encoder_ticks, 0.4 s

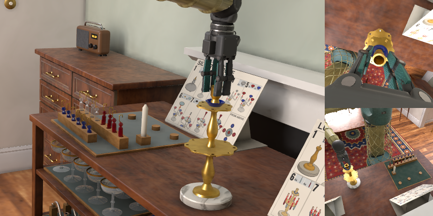R joints 111 68 60 92 98 80 17, 741 -559 335, 0 0 -100, 7 -100 0, 39. Torso joints 847. Base. Camera -111 -1728 657, 49 83 -26, 87 -49 7
3316,2822,2731,3089,3161,2960,2241,39,847,0,0,2048

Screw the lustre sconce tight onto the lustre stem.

3314,2824,2734,3090,3159,2956,1710,40,848,0,0,2048
